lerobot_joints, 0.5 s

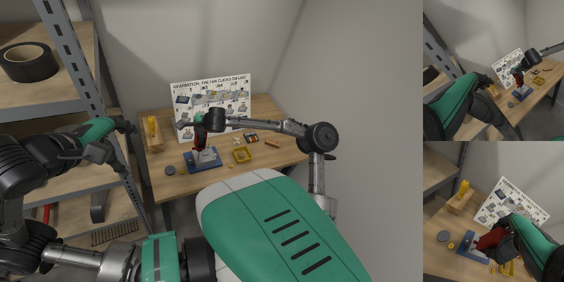R joints 128 21 -89 101 82 -88 79, 476 43 237, 0 1 -100, 100 4 0, 35, tips 15 21 124, 20 71 125, 4 72 125, -13 71 121, -27 68 109. L joints 120 71 -28 112 114 -110 52, 275 253 458, 14 -37 -92, -96 17 -21, 90, tips 15 6 125, 21 -99 125, 4 -100 125, -12 -100 122, -28 -99 105. Torso joints 213. Base. Camera -24 163 850, 60 -21 -77, -20 -97 11
{"right_j1.pos": 127.9, "right_j2.pos": 20.9, "right_j3.pos": -88.6, "right_j4.pos": 101.5, "right_j5.pos": 82.5, "right_j6.pos": -87.9, "right_j7.pos": 78.9, "right_grip.pos": 37, "right_thumb_x.pos": 14.8, "right_thumb_y.pos": 21.2, "right_thumb_z.pos": 123.9, "right_index_x.pos": 20.3, "right_index_y.pos": 71.4, "right_index_z.pos": 125.4, "right_middle_x.pos": 3.7, "right_middle_y.pos": 72.0, "right_middle_z.pos": 125.3, "right_ring_x.pos": -12.8, "right_ring_y.pos": 70.7, "right_ring_z.pos": 121.5, "right_little_x.pos": -27.5, "right_little_y.pos": 67.5, "right_little_z.pos": 109.0, "left_j1.pos": 120.0, "left_j2.pos": 71.0, "left_j3.pos": -28.0, "left_j4.pos": 111.8, "left_j5.pos": 114.5, "left_j6.pos": -110.2, "left_j7.pos": 52.2, "left_grip.pos": 94, "left_thumb_x.pos": 15.1, "left_thumb_y.pos": 5.6, "left_thumb_z.pos": 124.8, "left_index_x.pos": 20.8, "left_index_y.pos": -99.2, "left_index_z.pos": 125.3, "left_middle_x.pos": 4.0, "left_middle_y.pos": -99.6, "left_middle_z.pos": 125.5, "left_ring_x.pos": -12.5, "left_ring_y.pos": -100.1, "left_ring_z.pos": 121.7, "left_little_x.pos": -27.7, "left_little_y.pos": -99.0, "left_little_z.pos": 105.2, "t1.pos": 212.6, "forward.pos": 0.0, "left.pos": 0.0, "turn_left.pos": 0.0}

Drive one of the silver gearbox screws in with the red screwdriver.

{"right_j1.pos": 128.6, "right_j2.pos": 21.4, "right_j3.pos": -88.9, "right_j4.pos": 101.3, "right_j5.pos": 83.7, "right_j6.pos": -87.2, "right_j7.pos": 76.5, "right_grip.pos": 21, "right_thumb_x.pos": 17.7, "right_thumb_y.pos": 60.1, "right_thumb_z.pos": 109.3, "right_index_x.pos": 19.9, "right_index_y.pos": 49.7, "right_index_z.pos": 118.7, "right_middle_x.pos": 4.6, "right_middle_y.pos": 59.3, "right_middle_z.pos": 121.4, "right_ring_x.pos": -12.5, "right_ring_y.pos": 67.7, "right_ring_z.pos": 120.0, "right_little_x.pos": -27.4, "right_little_y.pos": 67.4, "right_little_z.pos": 109.0, "left_j1.pos": 120.3, "left_j2.pos": 70.7, "left_j3.pos": -28.1, "left_j4.pos": 111.6, "left_j5.pos": 114.4, "left_j6.pos": -110.4, "left_j7.pos": 52.4, "left_grip.pos": 94, "left_thumb_x.pos": 15.1, "left_thumb_y.pos": 5.5, "left_thumb_z.pos": 124.8, "left_index_x.pos": 20.8, "left_index_y.pos": -99.2, "left_index_z.pos": 125.3, "left_middle_x.pos": 3.9, "left_middle_y.pos": -100.4, "left_middle_z.pos": 125.1, "left_ring_x.pos": -12.5, "left_ring_y.pos": -99.5, "left_ring_z.pos": 121.8, "left_little_x.pos": -27.9, "left_little_y.pos": -99.7, "left_little_z.pos": 105.1, "t1.pos": 212.0, "forward.pos": 0.0, "left.pos": 0.0, "turn_left.pos": 0.0}
